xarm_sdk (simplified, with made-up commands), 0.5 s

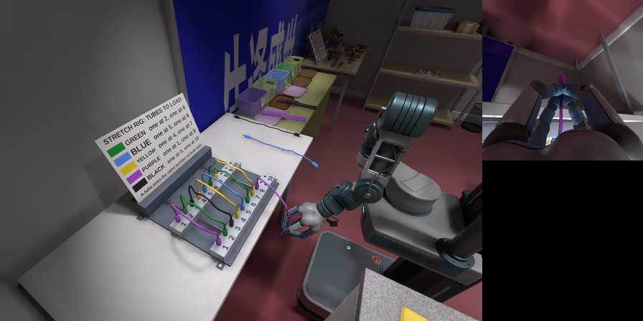R 391 237 766, 53 27 -80, 18 89 42, 1, tips 0 -9 157, 9 0 159, 0 11 160, -14 0 159. Base. Camera 327 731 1515, 37 -66 -66, -87 -49 1
arm.set_servo_cartesian([390.6, 237.0, 765.5, 152.4, 25.1, 155.8])
arm.set_gripper_position(5)
arm.move_thumb(0.0, -9.3, 157.1)
arm.move_index(8.9, 0.0, 158.8)
arm.move_middle(0.0, 10.6, 159.6)
arm.move_ring(-13.9, 0.0, 159.0)
base.move(0.0, 0.0, 0.0)

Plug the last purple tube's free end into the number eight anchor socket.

arm.set_servo_cartesian([416.4, 152.3, 895.0, 155.9, 22.6, 172.2])
arm.set_gripper_position(0)
arm.move_thumb(0.0, 10.0, 144.9)
arm.move_index(-23.0, 0.0, 135.6)
arm.move_middle(0.0, -23.5, 135.8)
arm.move_ring(20.3, 0.0, 136.3)
base.move(0.1, 0.0, 0.0)
